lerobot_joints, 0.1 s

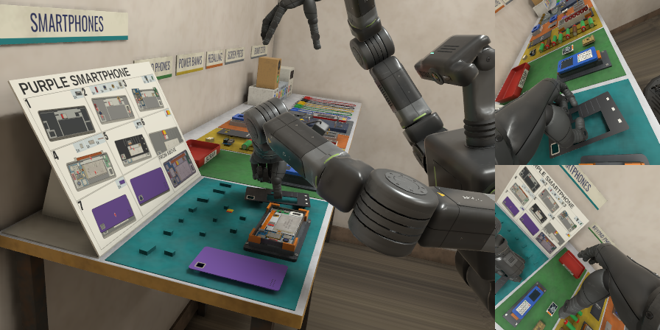R joints 160 23 -85 66 -82 105 -136, 530 -131 341, 0 0 -100, 100 0 0, 96, tips 15 -12 123, 21 106 124, 4 106 125, -13 107 122, -28 104 102. L joints 119 27 -86 84 124 -72 -30, 529 8 16, -16 0 -99, -2 100 0, 12, tips 17 -27 107, 17 -65 108, 6 -44 64, -10 -41 57, -22 -41 52. Torso joints 96. Base. Camera 601 900 386, 0 -95 -32, -100 -3 9
{"right_j1.pos": 159.6, "right_j2.pos": 23.4, "right_j3.pos": -85.3, "right_j4.pos": 65.9, "right_j5.pos": -81.9, "right_j6.pos": 104.7, "right_j7.pos": -135.9, "right_grip.pos": 100, "right_thumb_x.pos": 14.9, "right_thumb_y.pos": -12.0, "right_thumb_z.pos": 123.1, "right_index_x.pos": 21.1, "right_index_y.pos": 105.7, "right_index_z.pos": 124.2, "right_middle_x.pos": 3.9, "right_middle_y.pos": 106.3, "right_middle_z.pos": 125.3, "right_ring_x.pos": -12.6, "right_ring_y.pos": 106.7, "right_ring_z.pos": 121.6, "right_little_x.pos": -28.2, "right_little_y.pos": 104.4, "right_little_z.pos": 102.2, "left_j1.pos": 118.7, "left_j2.pos": 27.0, "left_j3.pos": -85.6, "left_j4.pos": 83.9, "left_j5.pos": 124.4, "left_j6.pos": -72.2, "left_j7.pos": -29.6, "left_grip.pos": 13, "left_thumb_x.pos": 16.9, "left_thumb_y.pos": -26.7, "left_thumb_z.pos": 107.4, "left_index_x.pos": 17.4, "left_index_y.pos": -64.6, "left_index_z.pos": 108.2, "left_middle_x.pos": 6.4, "left_middle_y.pos": -43.5, "left_middle_z.pos": 64.4, "left_ring_x.pos": -9.7, "left_ring_y.pos": -41.3, "left_ring_z.pos": 57.3, "left_little_x.pos": -21.6, "left_little_y.pos": -41.0, "left_little_z.pos": 52.0, "t1.pos": 95.7, "forward.pos": 0.0, "left.pos": 0.0, "turn_left.pos": 0.0}

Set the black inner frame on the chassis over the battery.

{"right_j1.pos": 159.7, "right_j2.pos": 23.3, "right_j3.pos": -85.3, "right_j4.pos": 65.8, "right_j5.pos": -81.9, "right_j6.pos": 104.8, "right_j7.pos": -135.9, "right_grip.pos": 100, "right_thumb_x.pos": 14.9, "right_thumb_y.pos": -12.0, "right_thumb_z.pos": 123.1, "right_index_x.pos": 21.1, "right_index_y.pos": 105.6, "right_index_z.pos": 124.3, "right_middle_x.pos": 3.9, "right_middle_y.pos": 106.3, "right_middle_z.pos": 125.3, "right_ring_x.pos": -12.6, "right_ring_y.pos": 106.7, "right_ring_z.pos": 121.6, "right_little_x.pos": -28.2, "right_little_y.pos": 104.3, "right_little_z.pos": 102.2, "left_j1.pos": 121.7, "left_j2.pos": 32.7, "left_j3.pos": -86.6, "left_j4.pos": 89.3, "left_j5.pos": 122.2, "left_j6.pos": -68.1, "left_j7.pos": -19.5, "left_grip.pos": 0, "left_thumb_x.pos": 17.1, "left_thumb_y.pos": -32.1, "left_thumb_z.pos": 104.5, "left_index_x.pos": 18.5, "left_index_y.pos": -57.5, "left_index_z.pos": 104.9, "left_middle_x.pos": 6.4, "left_middle_y.pos": -44.5, "left_middle_z.pos": 62.9, "left_ring_x.pos": -9.7, "left_ring_y.pos": -42.2, "left_ring_z.pos": 56.5, "left_little_x.pos": -21.3, "left_little_y.pos": -40.8, "left_little_z.pos": 52.0, "t1.pos": 95.4, "forward.pos": 0.0, "left.pos": 0.0, "turn_left.pos": 0.0}
